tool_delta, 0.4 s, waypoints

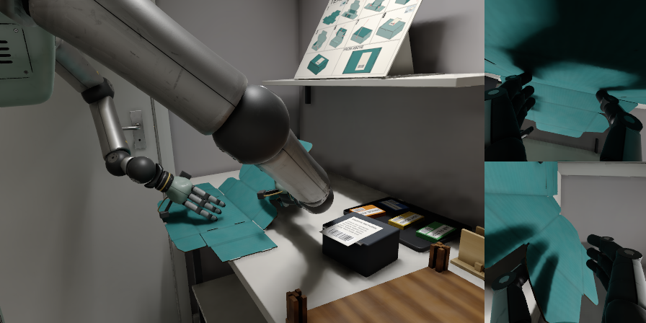R 75 300 882, -31 14 94, -17 -98 9, 71, tips 0 -46 145, 23 43 147, 0 43 147, -23 43 147. L -119 380 911, 76 61 22, -37 13 92, 101, tips 0 60 145, 23 -59 146, 0 -58 146, -23 -58 146. Base. Camera 1186, -1 26 97, 100 6 0

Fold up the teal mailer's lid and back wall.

R529522495498509469483t500506500i500499501m500499501r500499501 L510501507498501501499t500498501i500502501m500500500r500500500 B500500500
